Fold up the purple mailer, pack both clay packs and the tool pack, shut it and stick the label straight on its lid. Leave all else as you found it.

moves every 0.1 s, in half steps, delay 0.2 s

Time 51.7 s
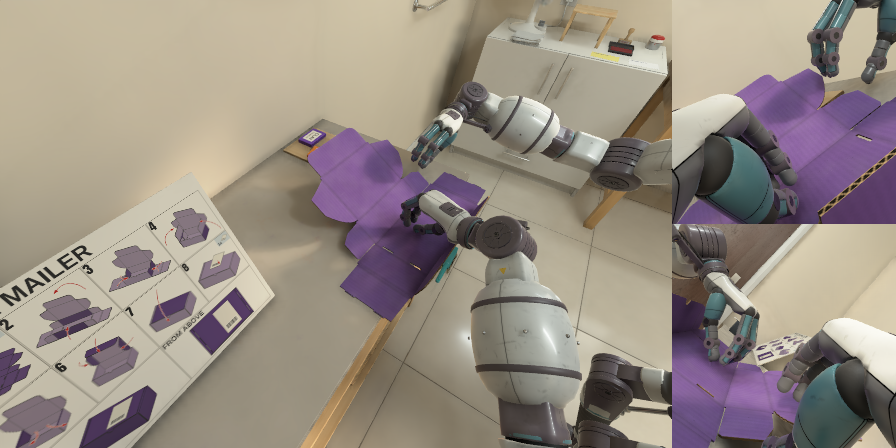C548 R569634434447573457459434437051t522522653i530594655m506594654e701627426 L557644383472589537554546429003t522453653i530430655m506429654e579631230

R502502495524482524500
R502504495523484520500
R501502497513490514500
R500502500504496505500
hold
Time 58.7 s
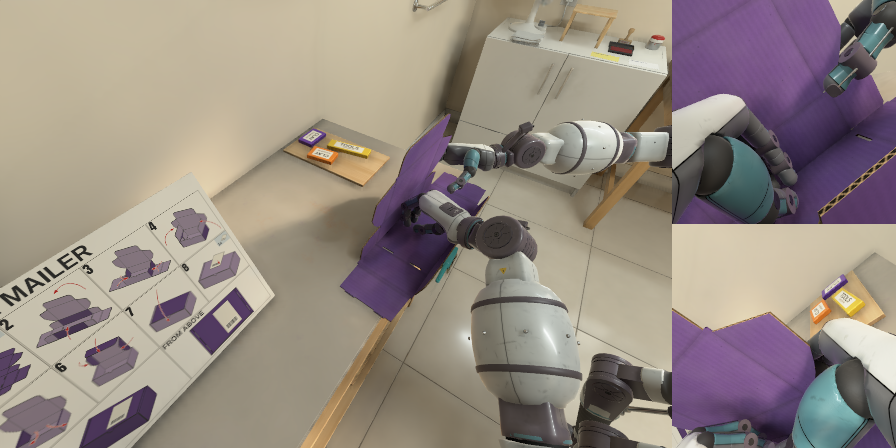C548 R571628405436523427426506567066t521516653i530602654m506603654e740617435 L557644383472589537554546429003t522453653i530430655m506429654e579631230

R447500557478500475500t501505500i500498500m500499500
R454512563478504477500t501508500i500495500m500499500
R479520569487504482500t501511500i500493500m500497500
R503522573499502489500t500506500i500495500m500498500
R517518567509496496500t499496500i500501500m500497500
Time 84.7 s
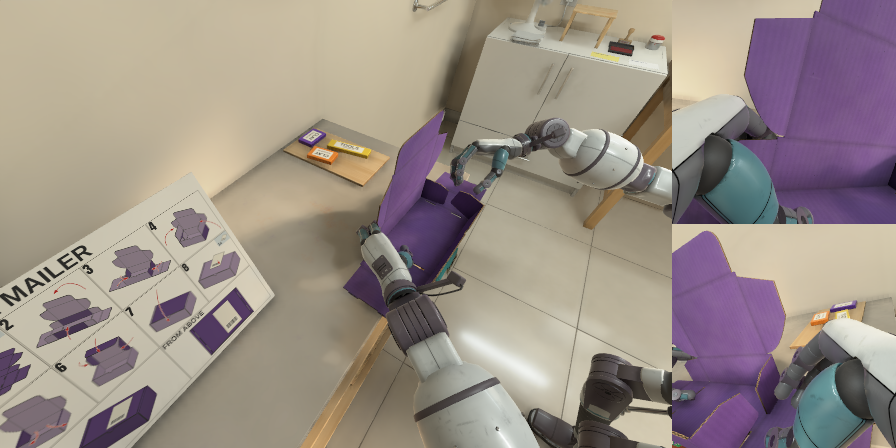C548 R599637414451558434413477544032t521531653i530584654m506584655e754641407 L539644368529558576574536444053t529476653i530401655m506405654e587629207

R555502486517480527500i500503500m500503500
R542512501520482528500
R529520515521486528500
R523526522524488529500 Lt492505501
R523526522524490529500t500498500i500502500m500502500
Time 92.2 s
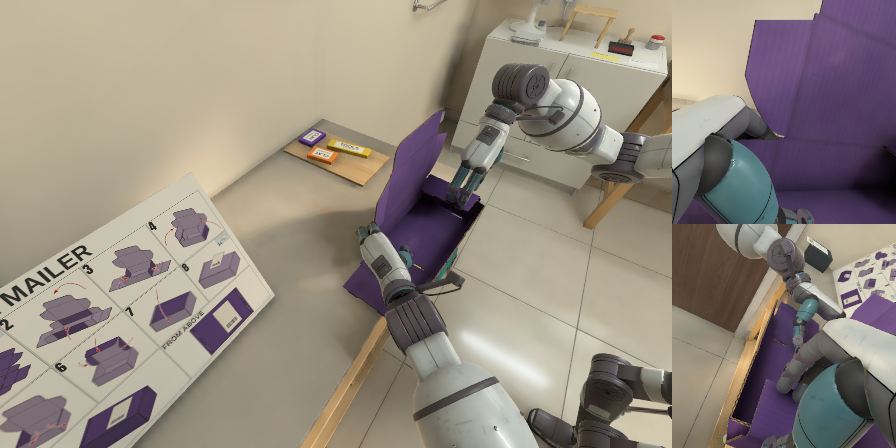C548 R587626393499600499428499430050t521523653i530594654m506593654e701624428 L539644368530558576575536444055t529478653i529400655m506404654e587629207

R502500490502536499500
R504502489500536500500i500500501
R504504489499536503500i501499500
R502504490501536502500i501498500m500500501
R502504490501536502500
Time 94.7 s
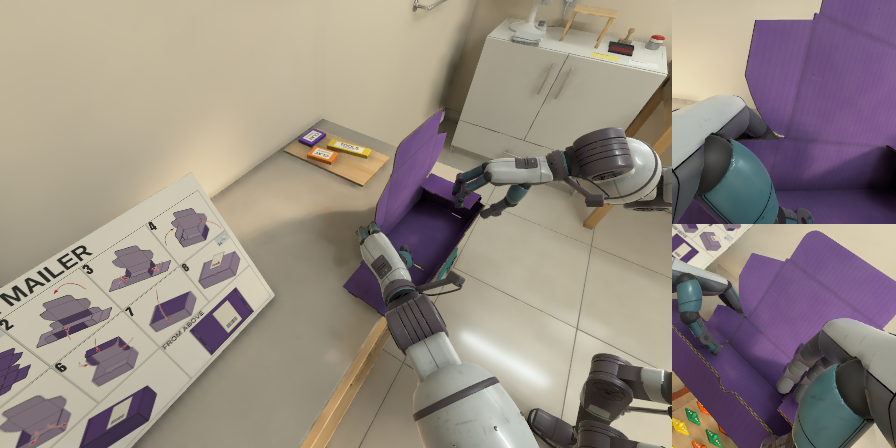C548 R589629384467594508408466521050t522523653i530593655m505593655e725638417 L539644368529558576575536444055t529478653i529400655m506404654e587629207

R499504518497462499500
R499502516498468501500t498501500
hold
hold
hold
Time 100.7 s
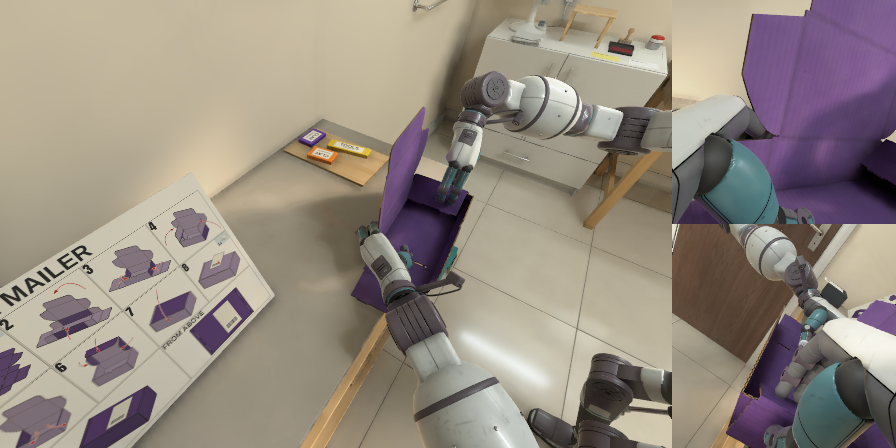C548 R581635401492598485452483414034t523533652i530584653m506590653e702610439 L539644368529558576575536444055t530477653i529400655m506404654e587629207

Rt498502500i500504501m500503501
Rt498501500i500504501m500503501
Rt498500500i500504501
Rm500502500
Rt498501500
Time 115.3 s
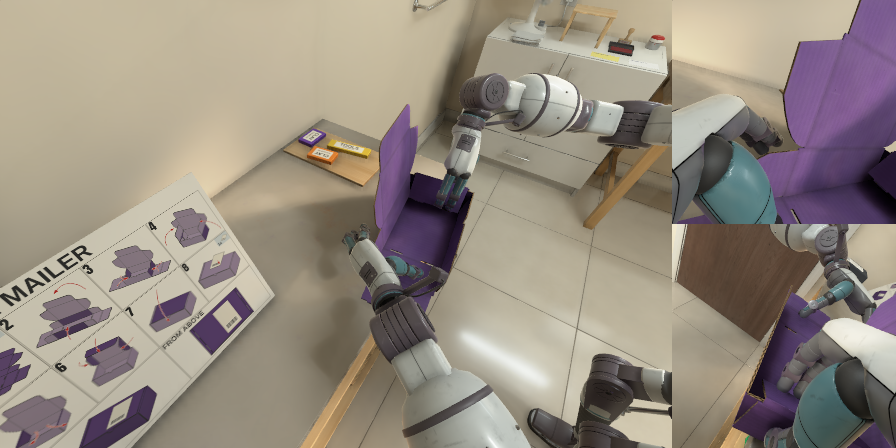C548 R582638403498600497452497412044t522531653i530593654m506598655e700606441 L536640360545554571580511441119t514529644i530370653m506367653e585626205

L501506458508510474500t502491504i500501500m500505503
L505510458512508477500t501494502i500502500m500504502
L508508465512506479500t502500499i500499498m500499499
L515508480509502485500t501507496i500493495m500492495
L522506494505498491500t504511494i500490493m500490493
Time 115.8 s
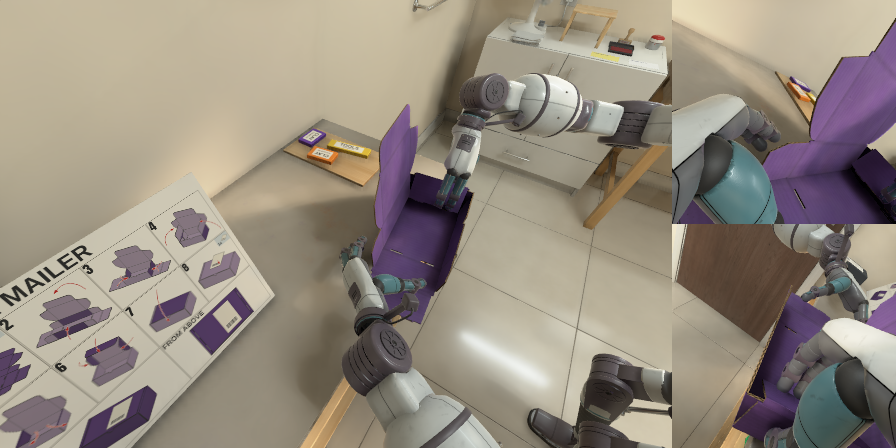C548 R582638403498600497452496412044t522531653i530593654m506598655e701606441 L536640349562539568575498433119t520521648i530364650m506363651e587625202

L527506501502496495500t502512494i500489492m500490492
L522508501503496497500t498510492i500489491m500489491
L514506502501498497500t498509491i500489490m500489490
Lt499507492i500491492m500491492
hold
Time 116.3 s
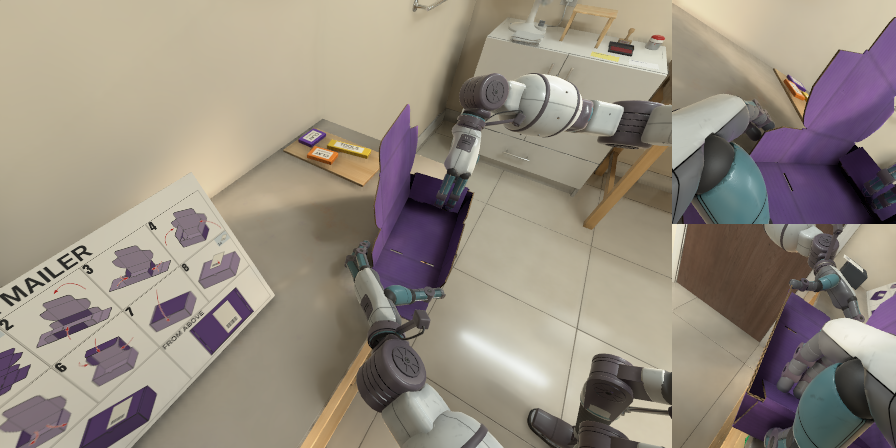C548 R582638403498600497452496412044t522531653i530593654m506598655e700606441 L543641347563532571576496435119t522537638i530348638m506347639e593628198

Lt500503497
hold
hold
hold
L498504505
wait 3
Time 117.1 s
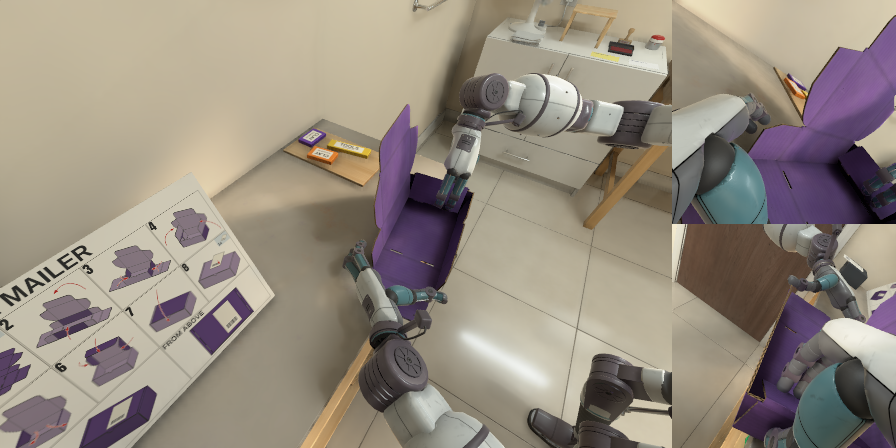C548 R582638403498600497452497412044t522531653i530593654m506598655e700606441 L543641347563531571576495435119t521543631i530341632m506340633e593628198

L519504507500492500500t500501499i500499499m500499499
L538504511500484500500t500500499i500500499m500501500e510486465
L540502526500482500500m500501500
L530500541499486498500t500498501i500502502m500502502
L521500552499486498500t500499501i500501501m500501500
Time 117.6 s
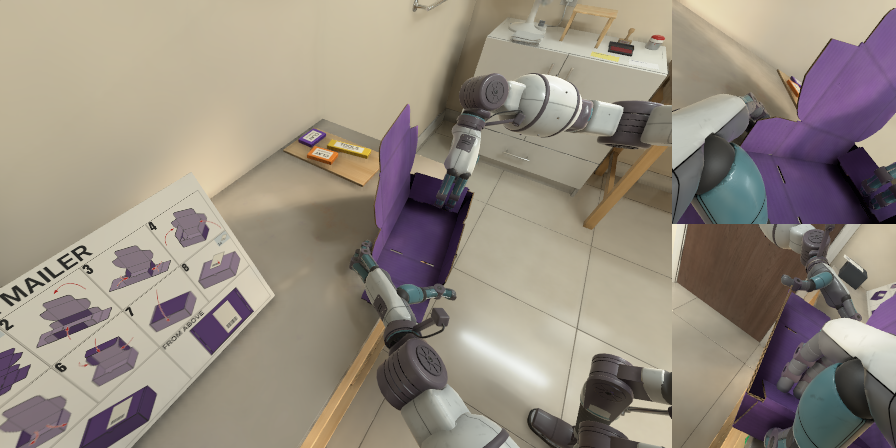C548 R582638403498600497452496412044t522531653i530593654m506598655e700606441 L548641349557532575580495441119t521543631i530341631m506341632e594627194

L522502554499482498500t501496504i500503502m500501501
R500524500 L526502556500480500500t501494504m500501500
L523504551500480500500t499493505i500503502
L510504531500486500500t500497502i500501501m500501501
L498502510t500498501i500501501m500501501
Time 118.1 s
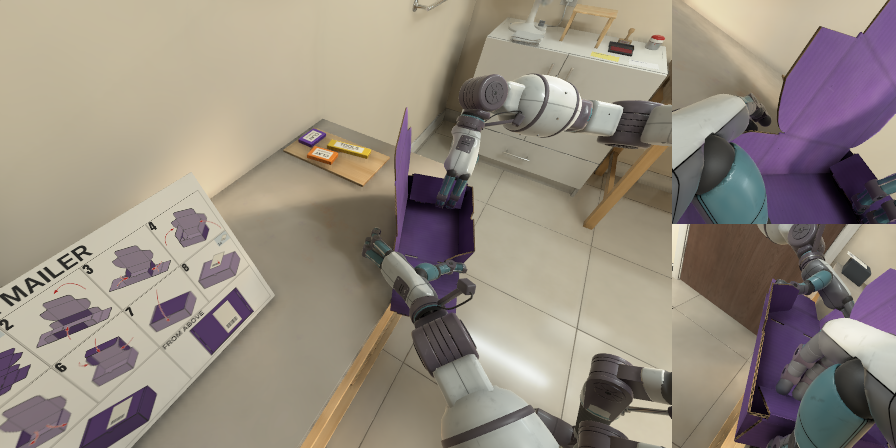C548 R583639404499600499452498412048t516524653i530589654m507595654e700606441 L554640361548531582587494451119t521542632i530344633m506342633e593628197

L495502502500498500500t501498501i500501501m500502501
L494502501m500501501
L496502500m500501501
L495502498
hold
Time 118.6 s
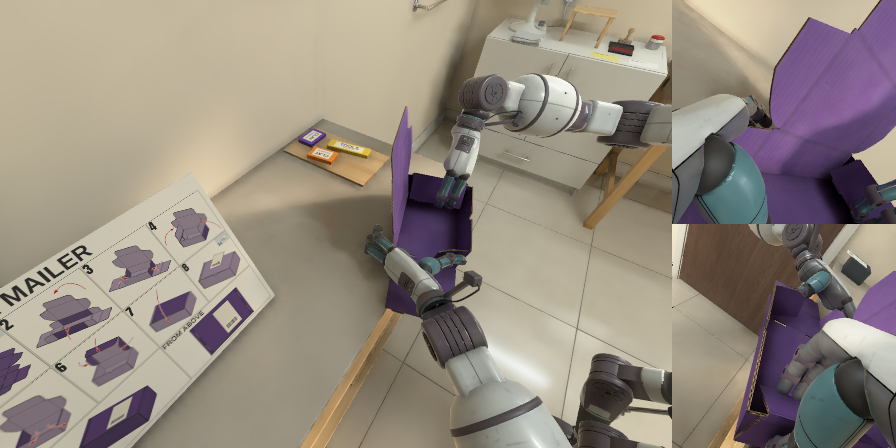C548 R582639404499600499452499412048t518524653i530590654m506595654e700606441 L554640364543531585590495456119t521538634i530346635m506344635e598635201

Lt500498502i500501501
Lm500501501
Lt500497502i500502501m500502501
L496502502t500495503i500503502m500503502
Li500503503
Lt500495503i500503502
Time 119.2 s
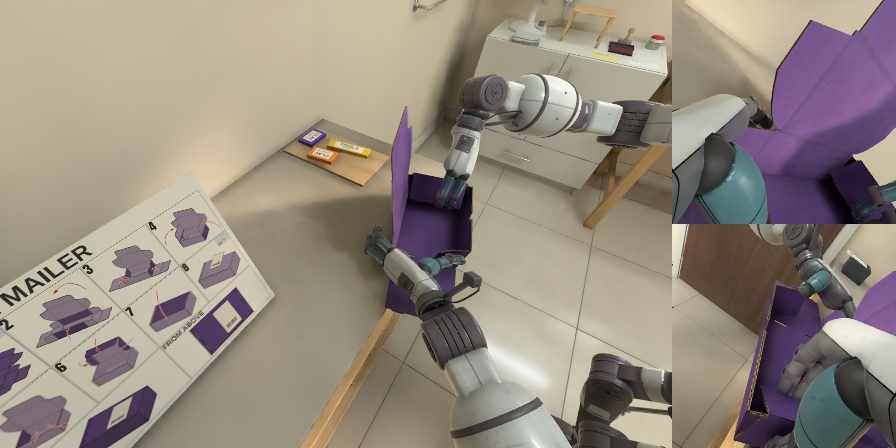C548 R582639404499600499452499412048t518524653i530590654m506594654e700606441 L554640364543531585590495456119t521537636i530348636m506346636e598634201

Lt500494504i500503502m500502501
Lt500494504i500503501m500502501
Li500502501
Lt501499501i500499500m500500501
Lt501502499i500497499m500498500
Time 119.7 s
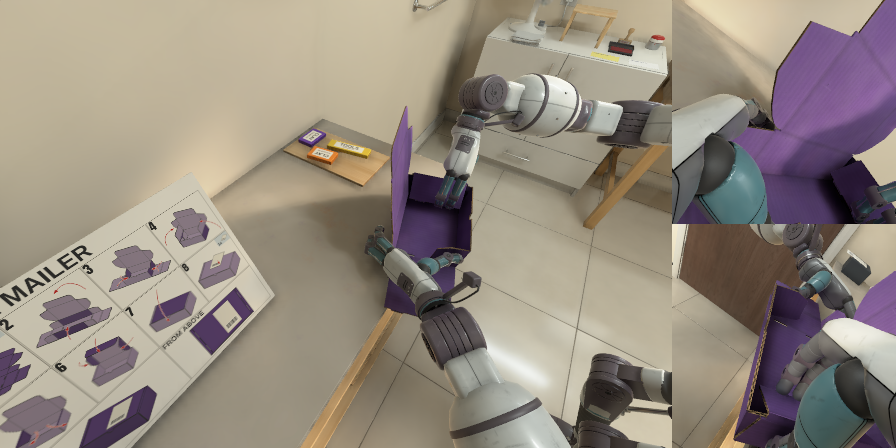C548 R582639404499600499452499412048t518524653i530590654m506594654e700606441 L554639363543531585590495456119t521532639i530352639m506349638e597634200

hold
L498504501t500504497i500496497m500497498
L499504498t500508494i500493494m500494495
L499504498t501510493i500491493m500493494
L499502498500498500500t501508494
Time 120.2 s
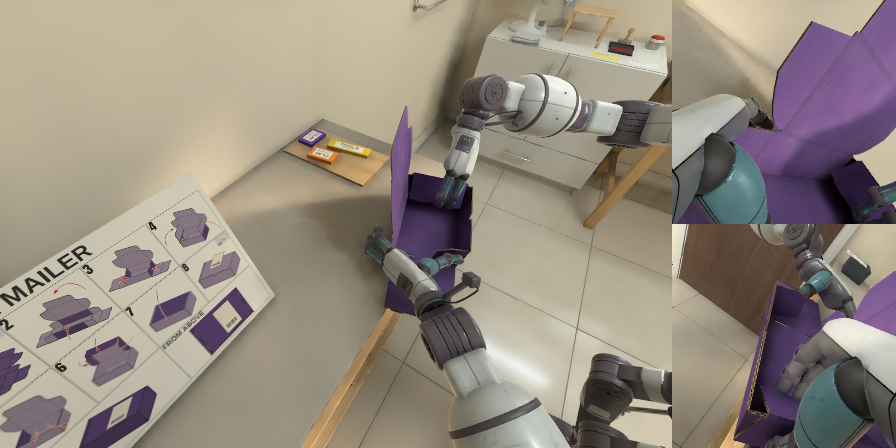C548 R582639404499600499452499412048t518524653i530590654m506594654e700606441 L554640363543531585590495456119t521536636i530348637m506346637e597634200

L497502497t501505496
L497504497500498500500t501503497
L497504497
L498504496
L498504496
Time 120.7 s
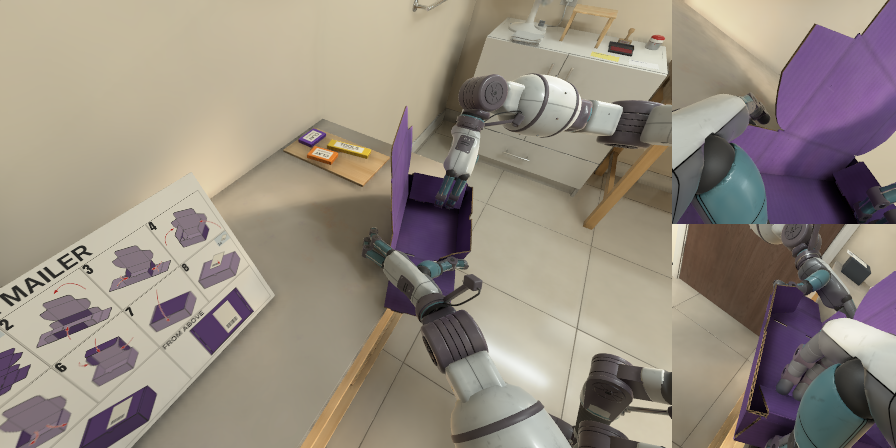C548 R582639404499600499452499412048t518524653i530590654m506594654e700606441 L554640362542531585590495457119t521545629i530341631m506340632e598634199

L500504496500498500500
L508504494500494500500t500500501
L514504492499490498500t500499501
L517502490500488500500
L516502491500488500500t500499500e556534503
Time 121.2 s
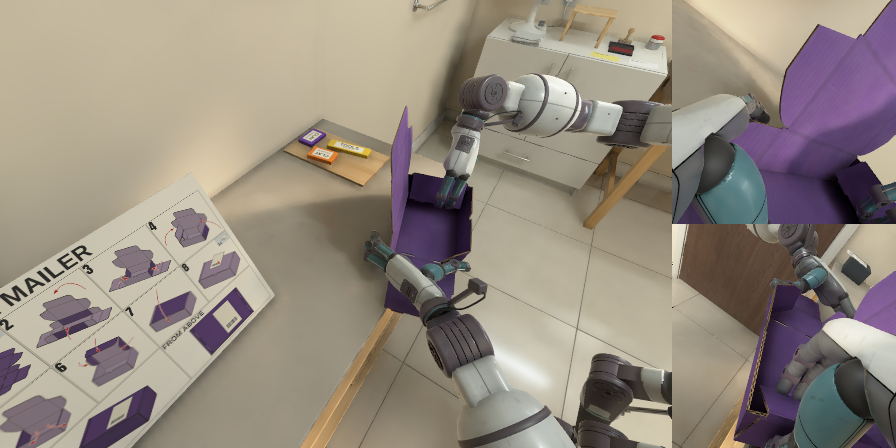C548 R582639404499600499452499412048t518524653i530590654m506594654e700606441 L555640361540531586591495460119t521545630i530340631m506340632e601635198

L516504491500488500500
L514504492500490500500
L508504494499494498500
hold
hold
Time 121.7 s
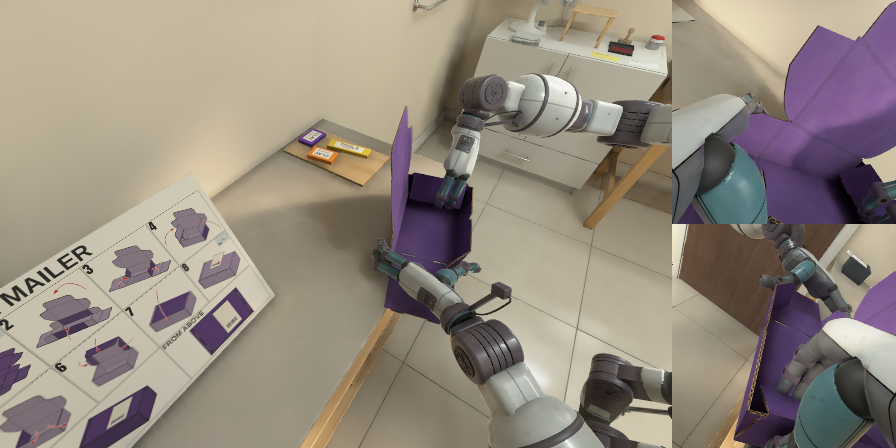C548 R582639404499600499452499412048t518524653i530590654m506594654e700606441 L559641358531531590595495470119t521544630i530340631m506340632e617645199

hold
hold
hold
L500502500i499501499
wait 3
L499502503500498500500
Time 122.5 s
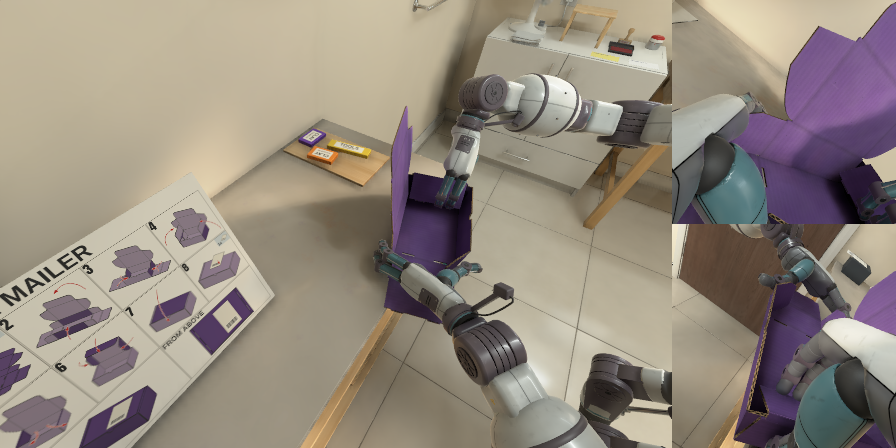C548 R582639404499600499452499412048t518524653i530590654m506594654e700606441 L559640357530531590595494470119t521544630i529341630m506340632e618645199

L502502508500494500500i500499501
L504502514500490500500i501499501
L505502515500486500500
L505502515500486500500
L504502518500486500500i500502501
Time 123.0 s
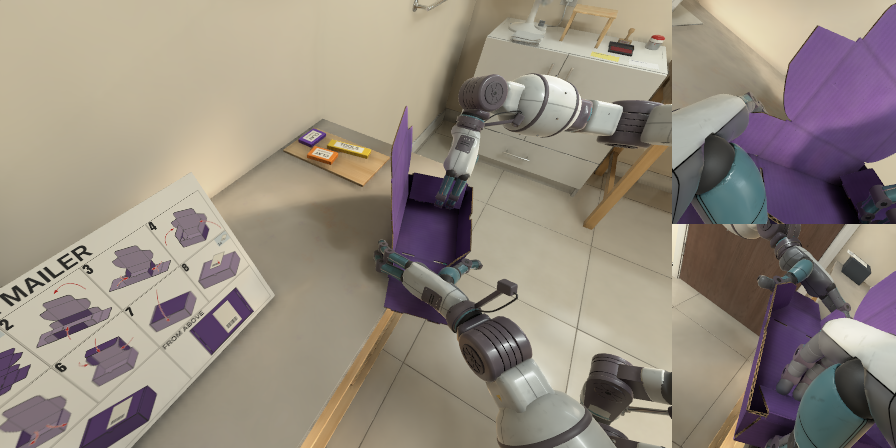C548 R582639404499600499452499412048t518524653i530590654m506594654e700606441 L559640359527531591596494474119t521544630i530339630m506340632e623649203

L505502520500488500500
L505502520499498498500
L506504522499506498500
L504504523500510500500t503499501i499502502
L505506524500512500500
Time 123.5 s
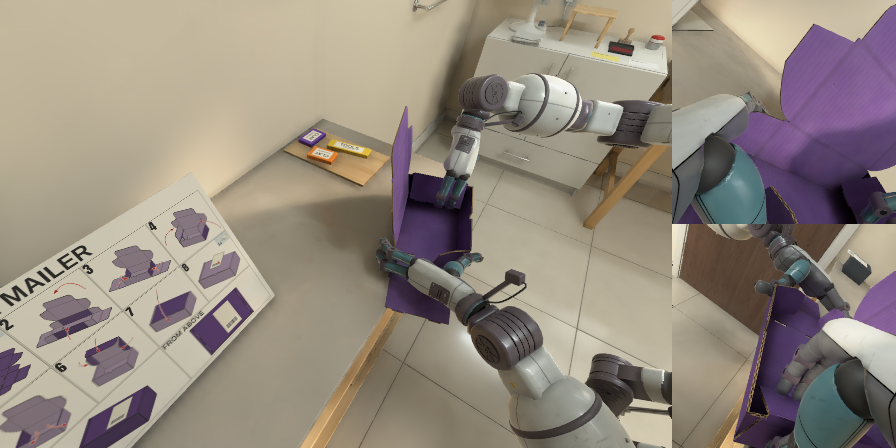C548 R582640404499600499452499412048t518523653i530589654m506594654e700606441 L560640362519531593598495482119t519545629i530340630m506340632e634657213

L505506526499512498500t504499501
L506506523499512498500t503497502i499503503m500502502
Rt504514498i500498500m500499500 Lt502494505i500501501m500505505
Rt504515498m500498500 L502502510t501493507m500507506
Rt504517498i500497499 L501502506t501489510i500499499m500505505
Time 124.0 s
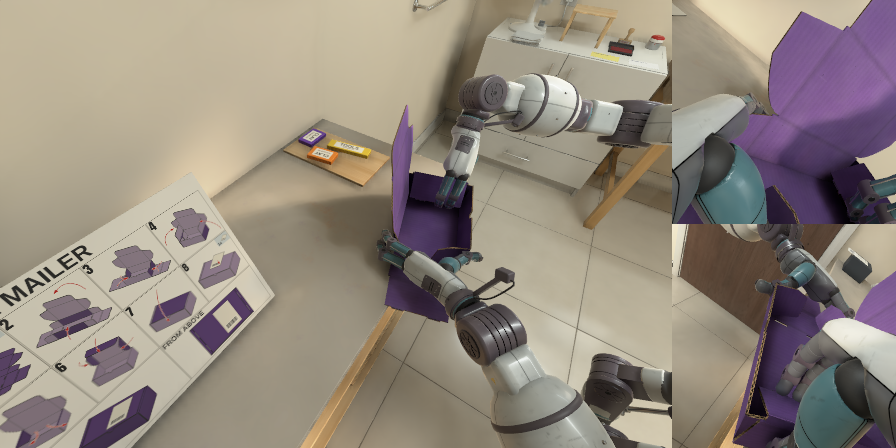C548 R582640404499600500452500412049t518521653i530589654m506593654e700606441 L561640365530531590595496470119t520545629i530341632m506341633e621651208

L500502504499498498500t502488510m500506505
Rt505518498i500496499m500498500 L497502503t502493507m500507507
Rt505519498m500497500 L496500502t502503496m500510508
Rt505520497i500495499 L496500502m500511508
L498500501499496498500t502494503i499503502m500501499
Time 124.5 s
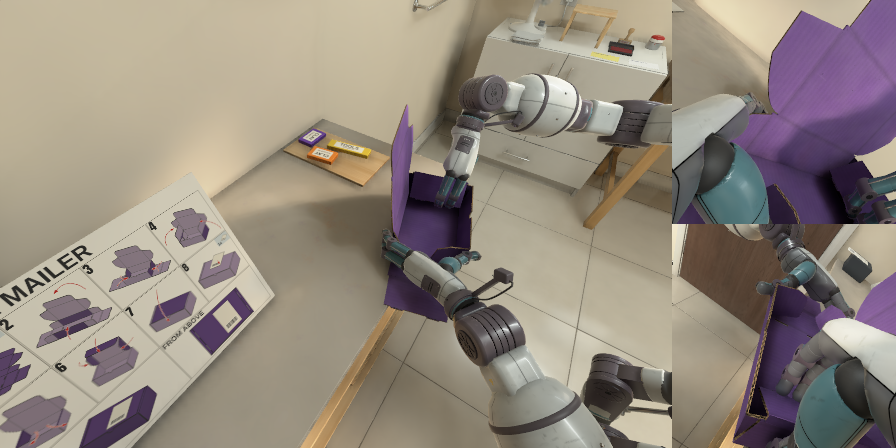C548 R582640404499600500452500412049t518521653i530588654m506593653e700606441 L561640365531531590595494469119t519540636i530340631m506351643e619649207

Rt504522497i499494500m500496500 Lt502489508i500505503m500501498
L500500500t502489509i500505503
Rt505523497i500493499 Lt502490507m500503500
Rt505524496i500492498m500495499 L496500502t502492506m500505502
Lt502495503i499500500m500504501
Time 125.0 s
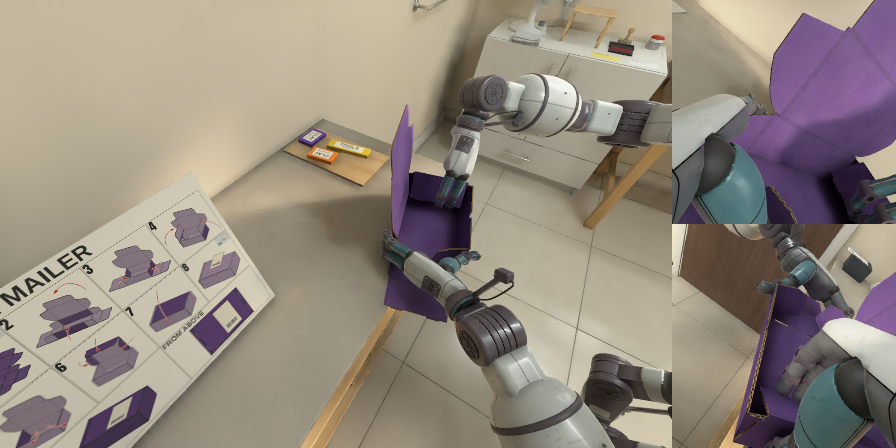C548 R583640404499600500452500412048t518522653i530588654m506593654e700606441 L561640364531531590595494470119t520539636i530345634m506352643e620650207

Rt505526495i500491498 Lt502496503
hold
Rt505528495i500490498m500494499
hold
Rt505529494i499489498
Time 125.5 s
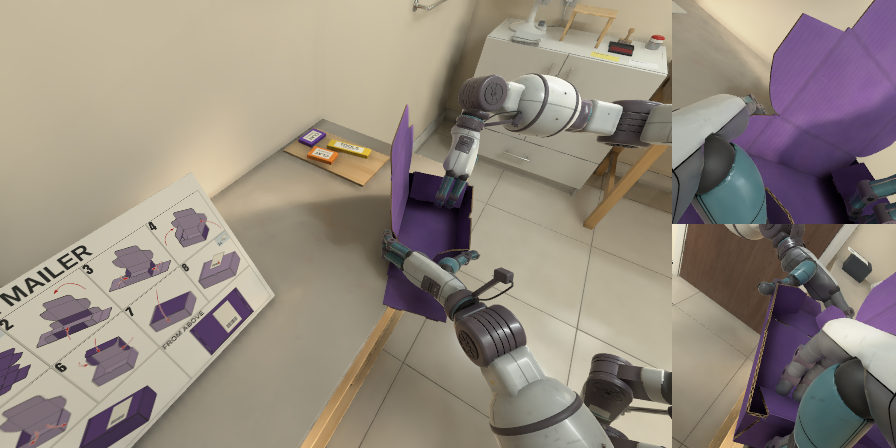C548 R582640404499600500452500412047t518523653i530588654m506593653e700606441 L561640364531531590595494470119t520538637i529345634m506352643e620650207

Rt505530494i499488498m500493499 Lt502497502i501500501m501505502
Rt504523496i500491498m500495499
R498512496497498499500t501508499i500497499m500498500
R499508498496496500500t500501500i501500500m500499500
R498504501496496502500t500501500i500499500
R499502503496496502500t503504500i500502501m500501501
R500498504496494502500t503509499i500499500
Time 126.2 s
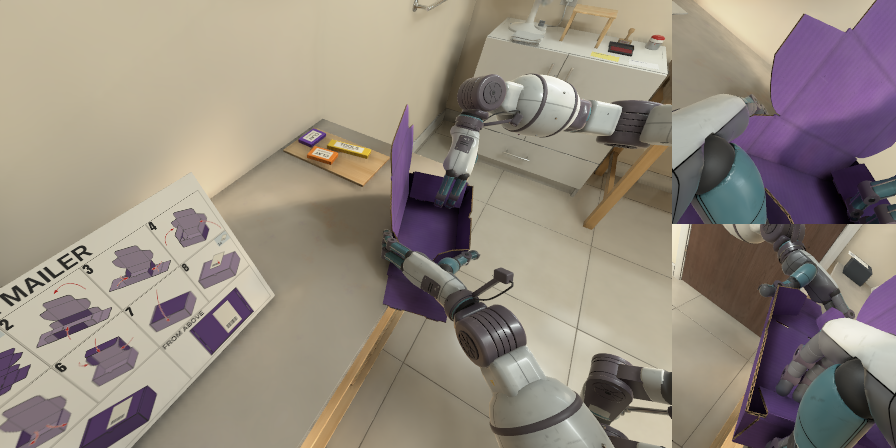C548 R582640404499600498453498412049t518520653i530588654m506592654e700606441 L561640364530531590595494470119t520538637i530344634m506353644e620650207

R500496504494494501500t503512498i500496499m500499500
R500494504494494501500t502512498i500494499m500497499
R500492504496496502500t501510499 Lt499495503i499502501m500505501
R499490503496496502500t501508499
R499490503495494502500t500506500i500497500m500499500 Lt499494504i499503501m500506502
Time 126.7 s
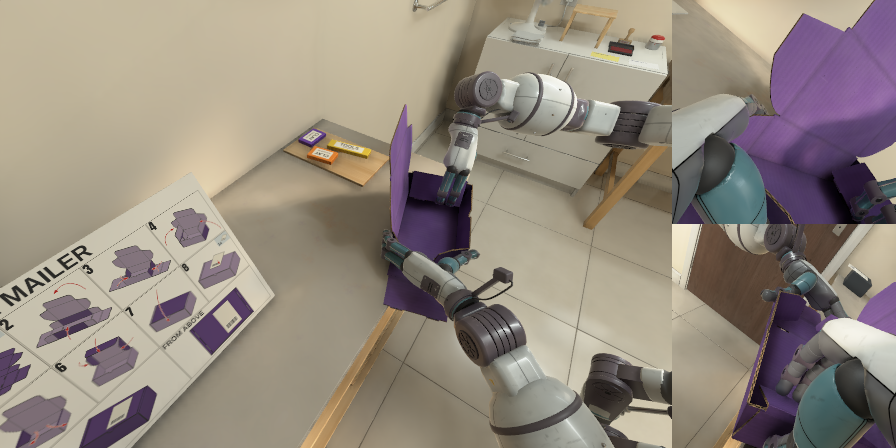C548 R582639406498600494458494410046t520524653i530588654m506593654e700606441 L561640364530531590595494470119t521538637i530344634m506353644e620650207

R500490504493494503500t500502500i500499500
R502490504489494505500t500499500i500501500
R501492502487494506500i500501500 Li501500501
R501492502487494506500m500499500 Li501501501
R502492504486494504500
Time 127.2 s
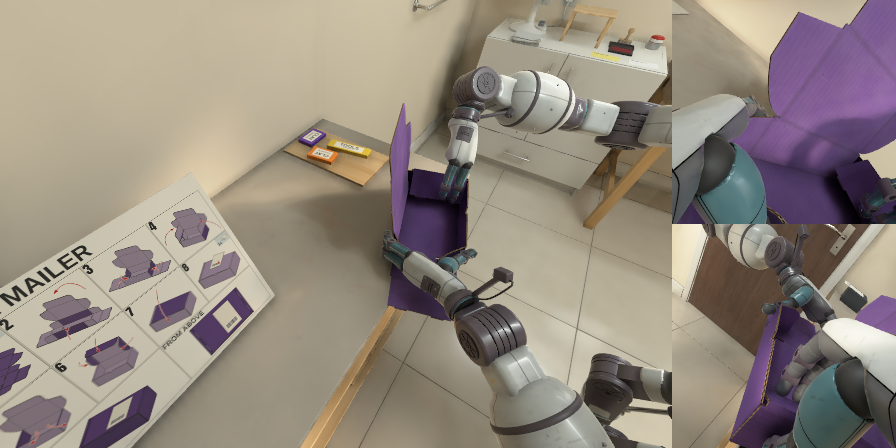C548 R582636406495599487463486408047t520522653i530588654m506592654e700607440 L561640364530531590595494471119t520534640i529347635m506357646e621650208

R502492504488494503500t500503500 Lt500498501i500502502m500502501
R499496503493496503500t500504499 Lt500498501i500503502m500503501
Rt499505499 Lt500497501
R499500498t499506499 Lt500497502i500503502m500503502
Ri500498499 Lt500497502m500504502
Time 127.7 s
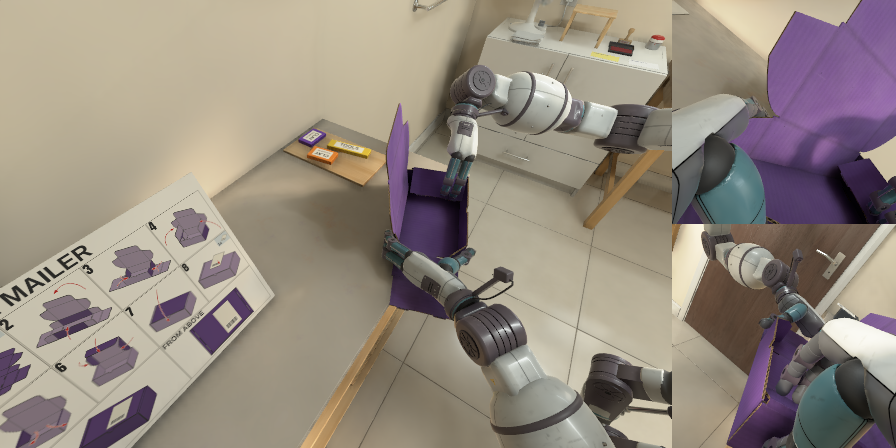C548 R582634407491597477468475409049t521521653i530589655m506591654e700609439 L561640364530531590595494471119t520531641i530349637m506358646e621651208

Rt499507499 Lt500496502i500503502m500505502
Lt500495502i500503502m501506502
Rt499508499 Lt500494502i500504502
Ri500498500 Li500503502m501507502
Lt499493503i500503503m500507503
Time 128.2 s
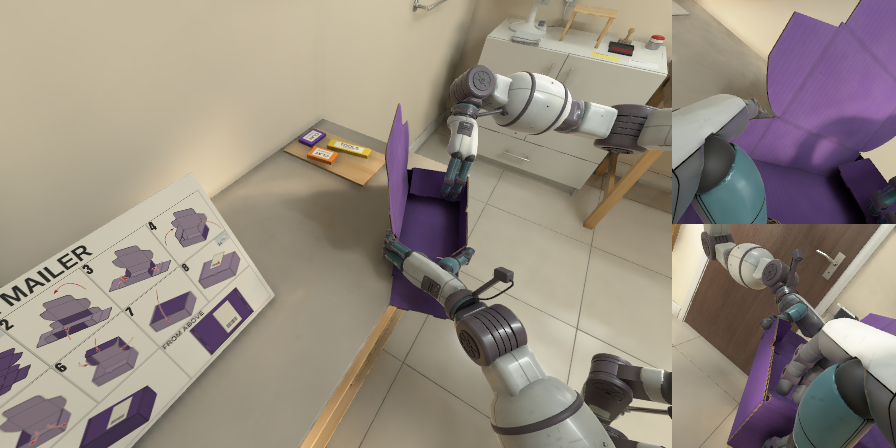C548 R582634407492597477468476409047t520522653i530589654m506591654e700609439 L561640364529531590596494471119t521529642i530353640m506359647e621651208

Rt499508499 Lt498493503i500503502m500508503
Lt498492503i500504502m500509503
Lt498491503i500505502m500510503
Rt499509499 Lt498491503i500504502m500511503
Lt498490504i500504502m500511503
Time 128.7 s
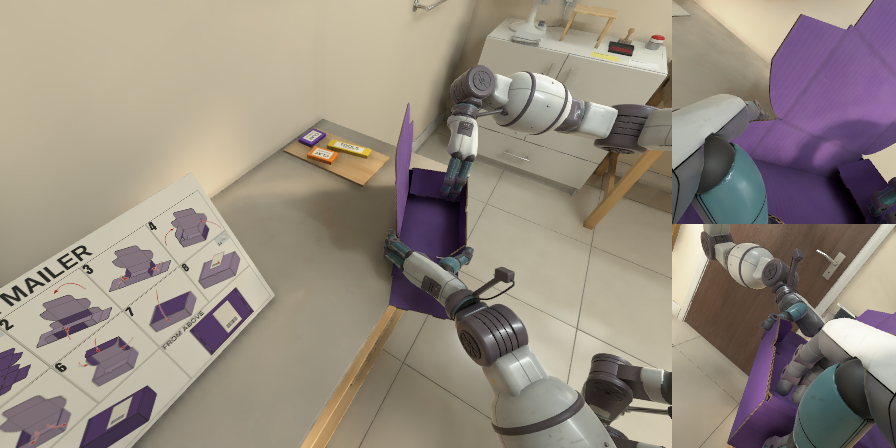C548 R582634407492597477467476409047t520523653i530588654m506591654e700609439 L561639364529531591596494472119t521526643i530357642m506361649e621651208

R499500498 Lt498490504i500504502m500512503
Lt497489504m500513503
Ri500498500 Lt497488504i500503502m500513503
Rt500509499 Lt497487504i500503502m500514503
Ri500498500 Li500503502m500515504
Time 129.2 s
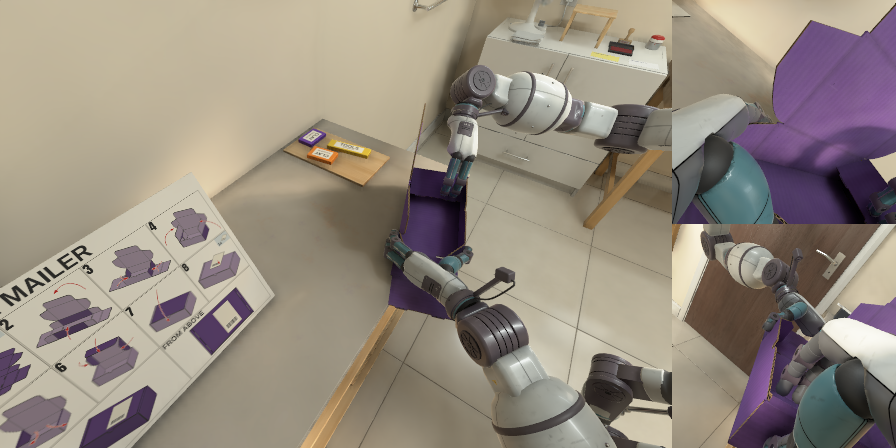C548 R582634407492597477467476409046t520523653i530588654m506591654e700609439 L561639364529531591596494471119t521523645i530362645m507362650e621651208

Rt500510499 Lt498487504i500504502m500516504
hold
hold
hold
R498506501502496499500t500511499i500497500 L502506504
R497514503504492498500t500512499m500499500 L502510504
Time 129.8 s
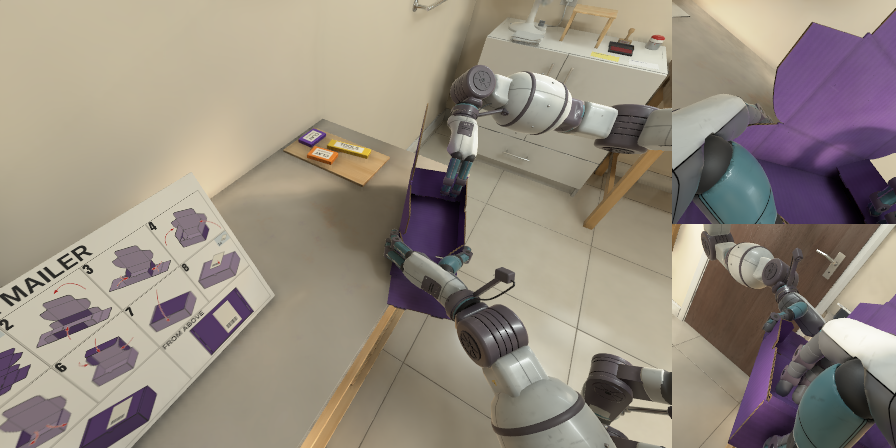C548 R582634407492597477467476409046t520523653i530588654m506591654e700609439 L561639364529531591596494471119t520522646i530362646m507362650e621651208

R496516506504490498500i500496499 L500510504m499517503
R494516507507490497500t501506500i500499500 L500510504
R493514503518492496500t501503500i500498500m500501501
R494516501527496492500t500507499i500495499m500499500 L501508502
R497520503527500492500t500516496i499488497m500495499
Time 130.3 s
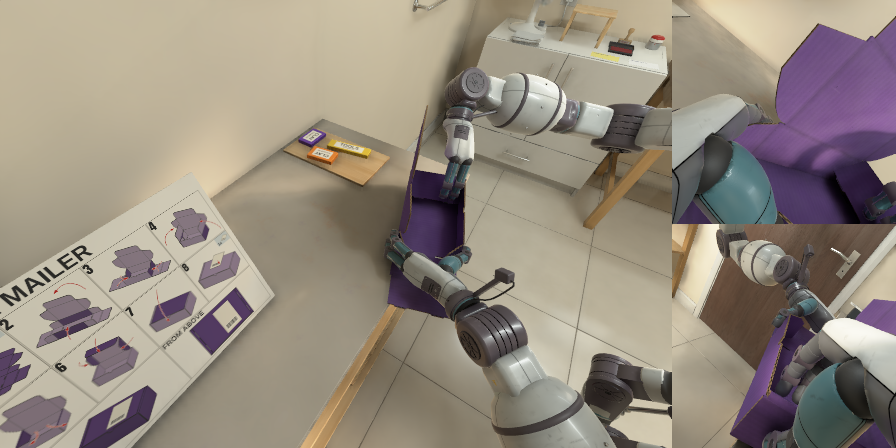C548 R582638408495598482473481406041t522527654i530588655m506590654e697608439 L561640364529531591596495472119t521522647i530362646m507361650e622651208

R500526509523500494500t501526493i499483496m500492498e495484509
R501522513t501527491i499483495m500492497e501490506
R501514511t502524493i500485496m500492498
R501508506500500500500t501519494i500487496m500494499
R501504506i500486496m500495500
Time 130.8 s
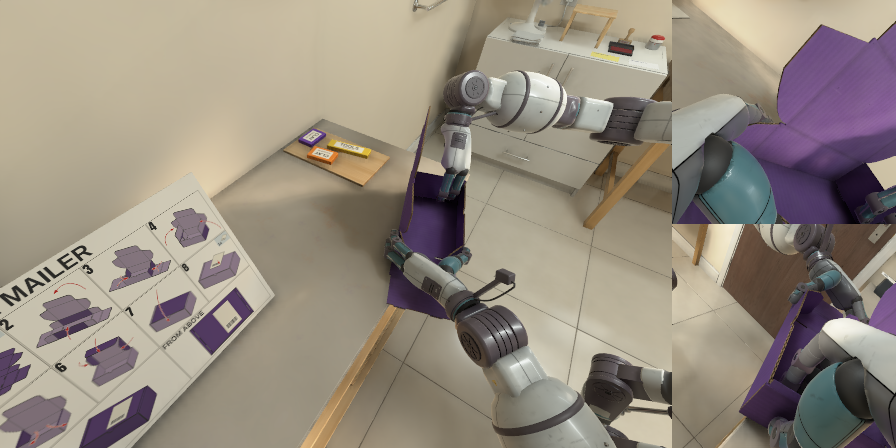C548 R582642411500600500474500404015t522543650i529576652m506582652e694604441 L561640364528531591596496472119t520522647i531362646m508361650e622651208

R499502503t500517495i500483495m500496500 Lt500488503i499503501
Ri500481494m500495499
Rt500518494i499480493m500494498
R499502503t500519493m500494498
Ri499480492m500494498
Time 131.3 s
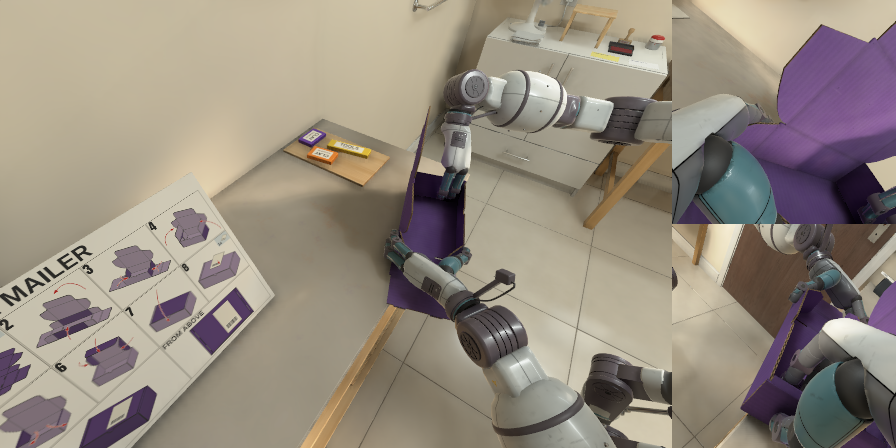C548 R583642412500600500474500404010t522546650i530575653m506577652e694604441 L561640364528531591596496472119t520522647i531362646m508361650e622651208

hold
R498502501
hold
hold
Ri500479493m501493498
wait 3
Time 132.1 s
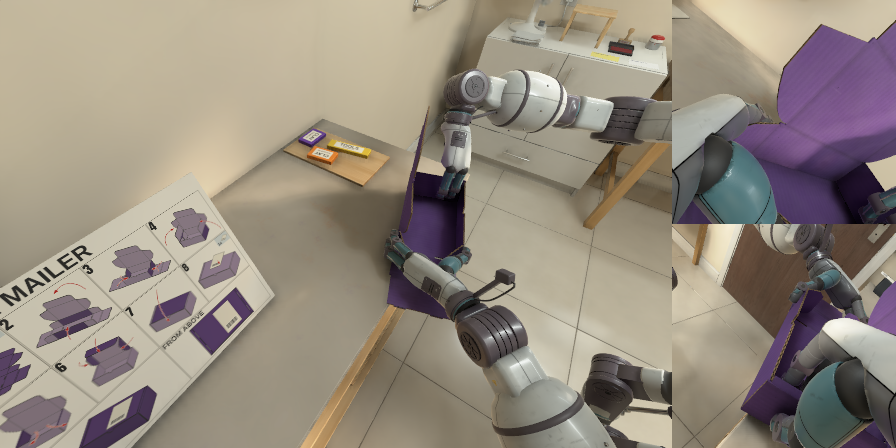C548 R583642412500600500474500404009t522546650i530575654m506576653e694604441 L561640364528531591596496472119t521521647i531361646m508361650e622651208

hold
hold
Rt499519494m500493497
hold
Lt500488504m498518504
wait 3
Rm500492496
hold
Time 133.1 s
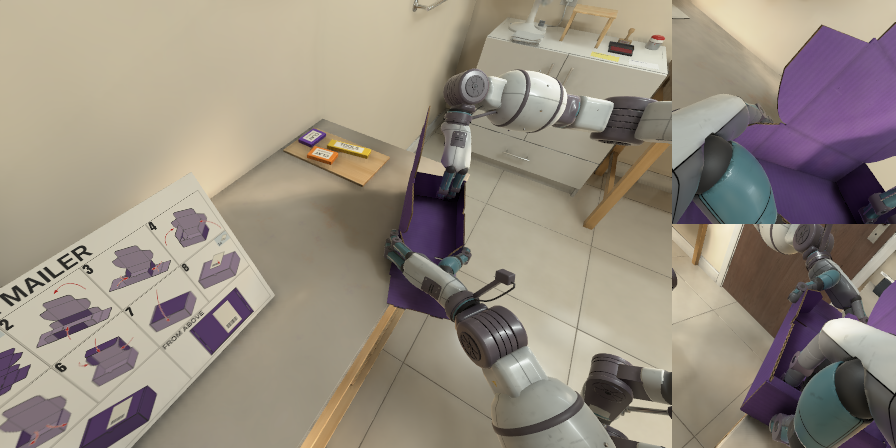C548 R583641412500600500474500404008t522546651i530574654m505575653e694604441 L561640364528531591596496472119t521523647i531362646m508362651e622651208

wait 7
Rt498518493m501492495
hold
hold
hold
hold
hold
Lt501487504i499502501m497517503
hold
hold
hold
Rt497517494m500491496
hold
hold
hold
R501502497500502500500 L495504502499506494500
R501500493500506500500 L489504501499510494500
R499502487500510500500 L484504499498514495500e429454471
R499502483500512500500 L479504497498514496500e420444469
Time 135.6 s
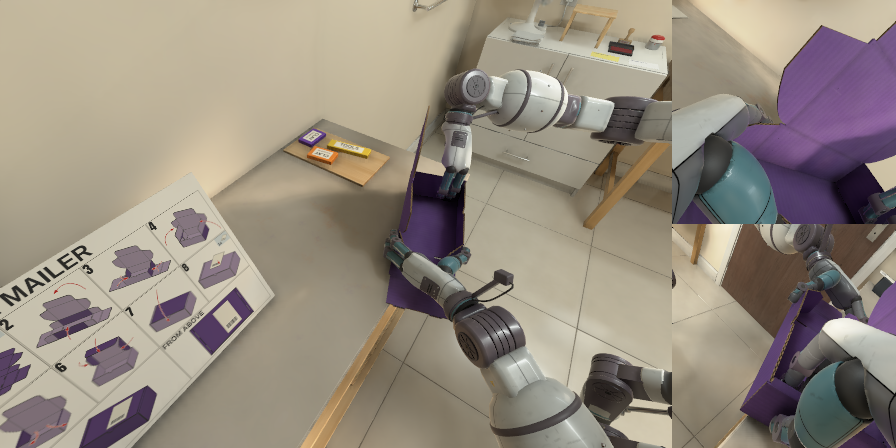C548 R583641412500600500472500404008t521545651i530573654m506574652e695604441 L560640364530531590595496470119t521523647i530362646m507362651e621650207

R498502481500512500500 L477504497500516496500t500484504i499504502m499519504e415436468
R500502480498512501500 L477504497499518494500
R499502478498514501500 L477504497498518495500
R499504478498514501500 L474504496498518495500
R496504477498514501500 L475504498498518495500
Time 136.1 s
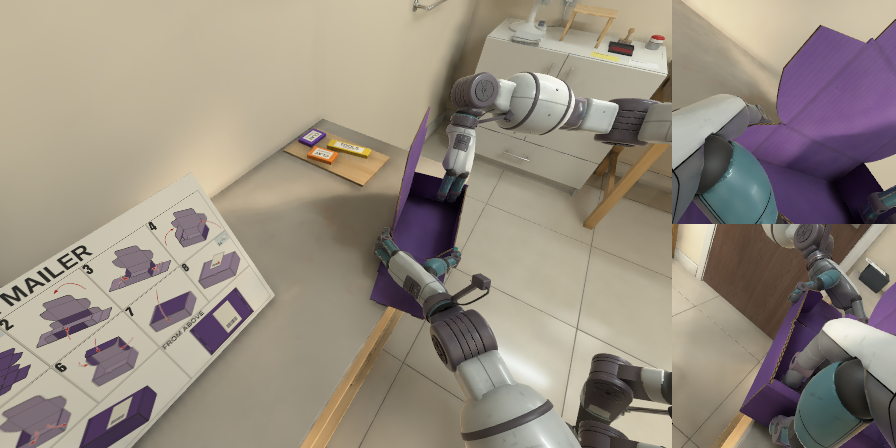C548 R583641407500600500461500408008t521544652i530572654m506573651e698605441 L555640363540531586591496459119t522521647i530361646m507361651e603638201

R496502477500514500500 L475504498498518495500e426430492
R497502479500512500500 L476504496498516495500e445446499
R497504479498512501500t498520493i499484493m501494496 L479504497498514495500e463468506
R497506484498510501500 L482506499498514495500t499485504i500504502e482488513
R498506486498508501500 L485506500498512496500t499489503i500503501m499515503e491502515
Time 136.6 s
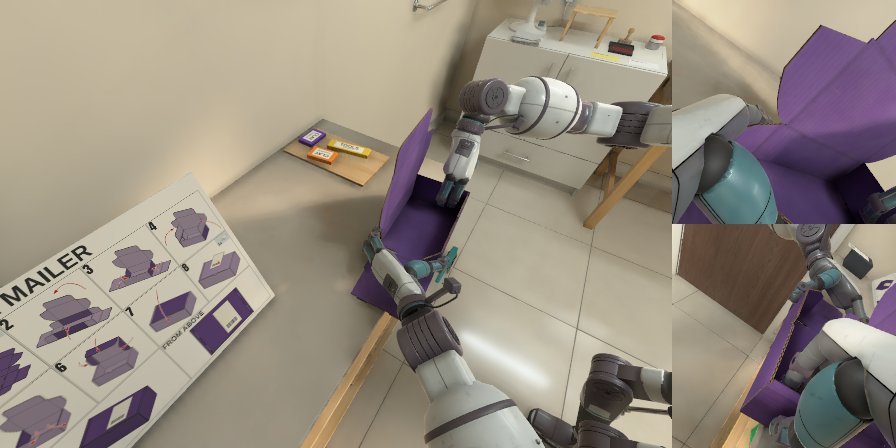C548 R583641402500600501449501414008t521544652i530571654m506572651e700606441 L549640362551531580585496448119t522521647i530361646m507361651e585621198

Lt500497501i500501500m499505501e496504511
R498504496 Lt501500500i499500500m499500500
Lt500501500i499499500m499500500
Lt500501499i499499499m500500499
Lt498501499m500500499
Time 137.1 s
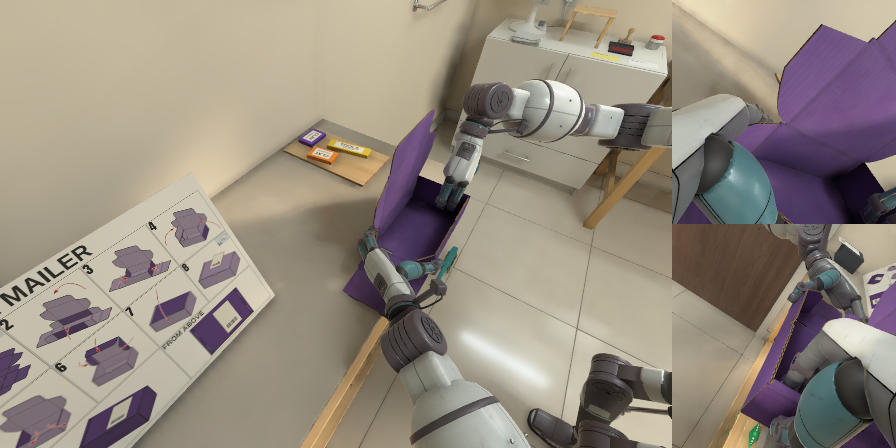C548 R583641400500600500445500417007t520544652i529571654m506572650e702608440 L547641361555531578582496443119t521522647i530359646m508359651e583621199

Lt500503498i500497497m500498498
Lt506508495i500491493m499493494
Lt502512493i500485488m498489489
Lt496511491i500481484m499488489
Lt497510490i500488490m499490490
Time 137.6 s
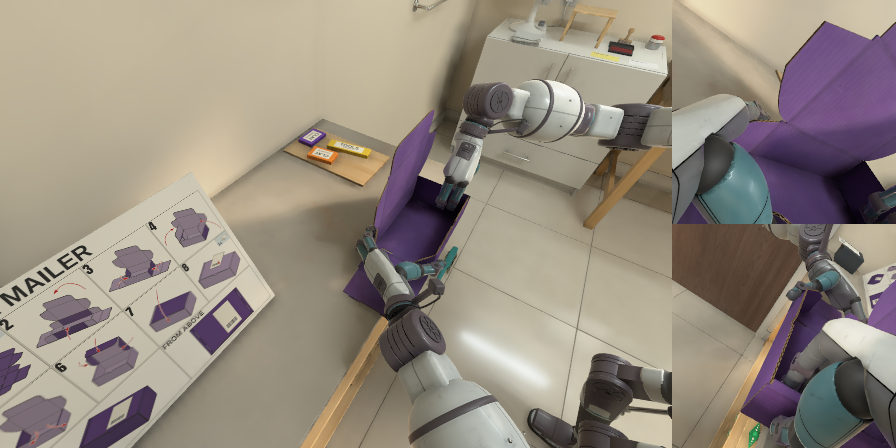C548 R582641400500600500445500417007t520544652i529571654m506572650e702608440 L547641361556531577582494443119t524529643i530353640m507354646e583620200

Lt499507492i500496497m500492492
Lt501505495m500496495
Li500502502
hold
hold
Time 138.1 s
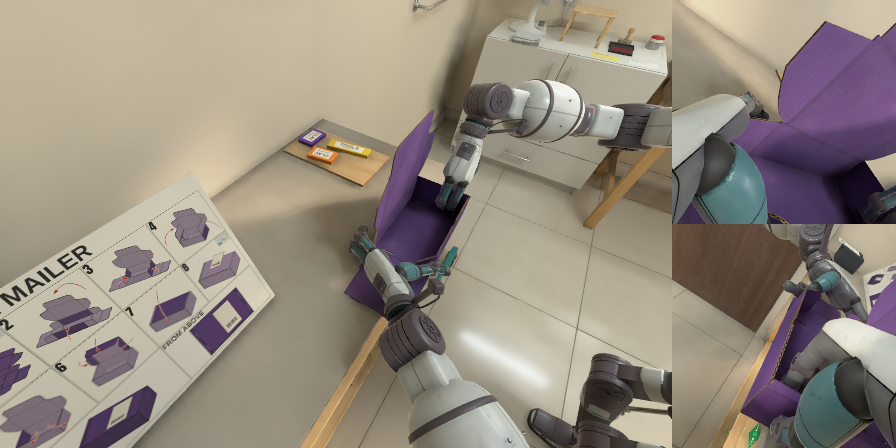C548 R582641400500600500445500417007t520544652i529571653m506572650e702608440 L547641361556531577582494443119t521543631i530339630m506341632e583620200

Li500501501
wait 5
L496500495
L482500475498500501500
L469498451
L461498439499500503500
L460498437497500503500
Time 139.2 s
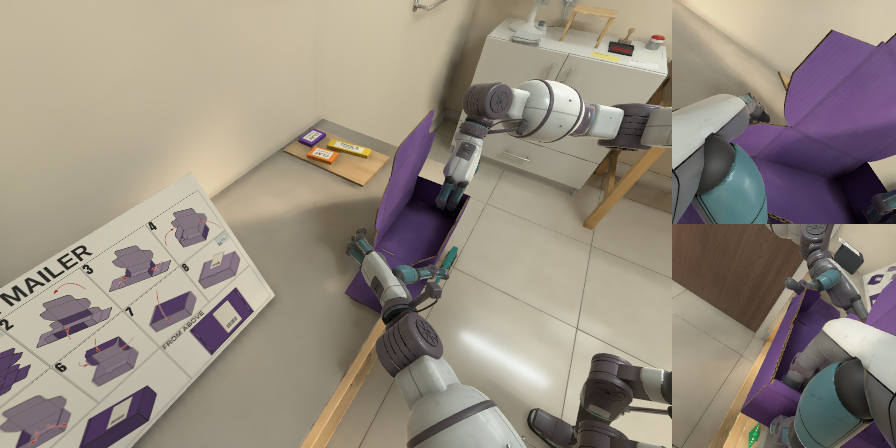C548 R582641400500600500445500417007t520544651i529571653m506572650e702608440 L544641358556532577582494443119t521543631i530341631m506341632e583620198

R499504498500500500500t500521493i500482492m500492496 L461498439
L464496446498500501500
L478500466
L492500488
L500502500
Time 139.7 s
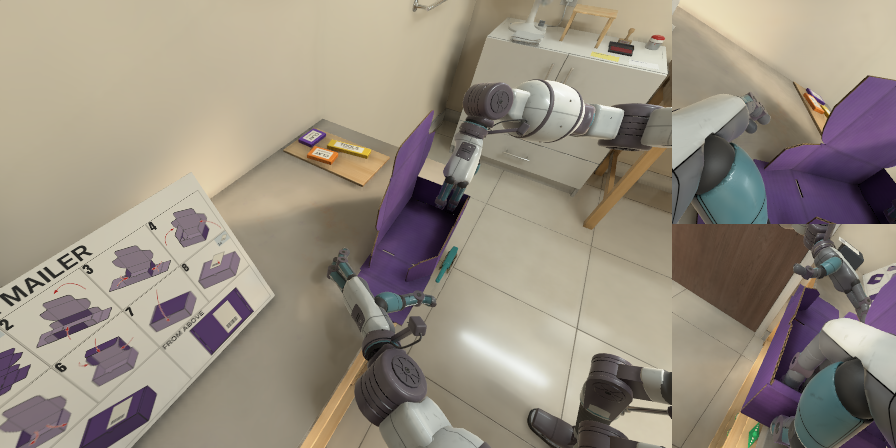C548 R582641400500600500444500417007t520545652i530571653m506572650e702608440 L535640343555534576582495443119t521543631i530341631m506341632e587617190

hold
Rt500515495i499487494m500494497 L498500501t500498501i500501501m500501501
Rt500505498i500495498m500498499 L487498500497500503500t500495505i500505505m500504505
Rt500499500i500501500m500501500 L476496500492498506500t500494507i500506506m500506506e478472499
L471494498489498505500t500492509i500508508m500508508
Ri500501500m500501500 L472494497489498505500t500495505
